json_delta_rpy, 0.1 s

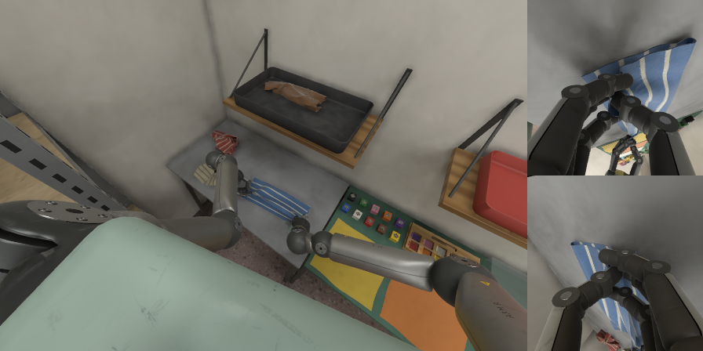R 471 7 38, 61 5 -79, -77 28 -58, 0, tips 0 -1 142, 23 -7 142, 0 10 150, -23 -9 142. L 525 286 35, 9 -49 -87, 86 -40 32, 0, tips 0 3 143, 23 9 142, 0 -12 150, -23 7 144. Base. Head 23 54. Camera 122 29 829, 53 22 -82, 39 -92 0

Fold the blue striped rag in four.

{}
